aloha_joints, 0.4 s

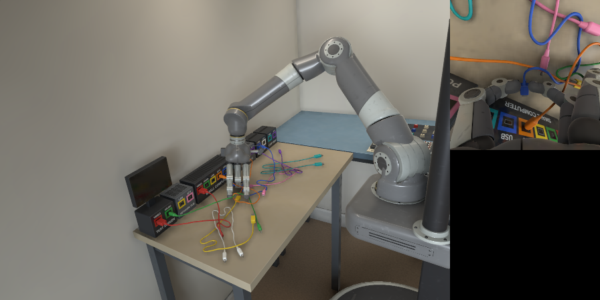R joints 35 43 55 101 -52 62 -113, 618 84 5, 3 13 -99, -63 77 8, 13, tips 0 -20 157, 30 120 161, 0 16 159, -30 125 157. Torso joints 607. Base. Camera -143 940 653, 63 -67 -40, -76 -64 -13
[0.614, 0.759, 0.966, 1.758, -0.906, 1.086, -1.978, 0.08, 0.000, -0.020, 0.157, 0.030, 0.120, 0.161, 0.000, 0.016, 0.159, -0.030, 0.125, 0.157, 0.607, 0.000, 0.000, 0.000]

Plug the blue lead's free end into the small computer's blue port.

[0.619, 0.755, 0.970, 1.756, -0.902, 1.093, -1.987, 0.00, 0.000, -0.008, 0.151, 0.030, 0.110, 0.168, 0.000, -0.003, 0.148, -0.030, 0.112, 0.166, 0.607, 0.000, 0.000, 0.000]
